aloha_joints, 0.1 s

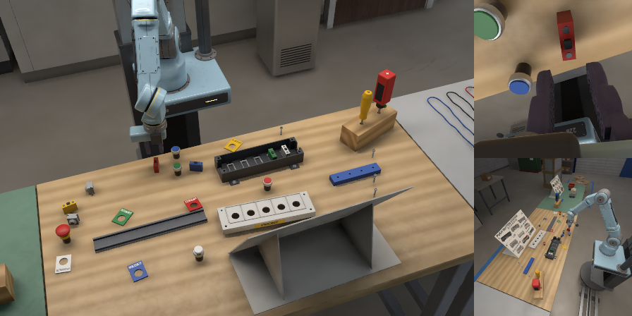R joints 16 30 0 113 -11 44 -16, 502 -127 75, 0 0 -100, -19 -98 0, 28. Torso joints 507. Base. Camera 1671 -258 1170, -67 22 -70, 33 94 -2
[0.283, 0.518, 0.004, 1.975, -0.198, 0.759, -0.282, 0.39, 0.507, 0.000, 0.000, 0.000]

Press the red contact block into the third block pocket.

[0.279, 0.540, -0.004, 1.987, -0.190, 0.713, -0.260, 0.39, 0.507, 0.000, 0.000, 0.000]
